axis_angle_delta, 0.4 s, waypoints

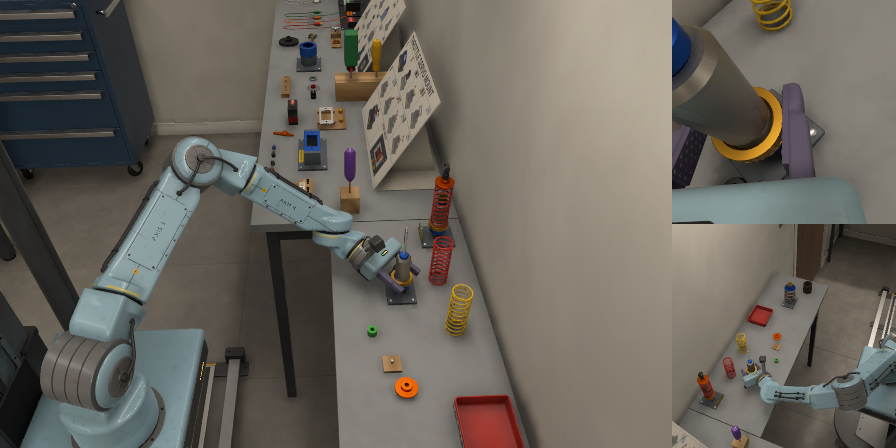R 603 253 47, 72 -61 -34, -64 -76 0, 55. Camera 461 -515 918, 1 74 -67, 100 -2 -1

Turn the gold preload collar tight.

position: -0.7 -1.2 0.0; rotation: 0.19 -0.10 0.98 0.2
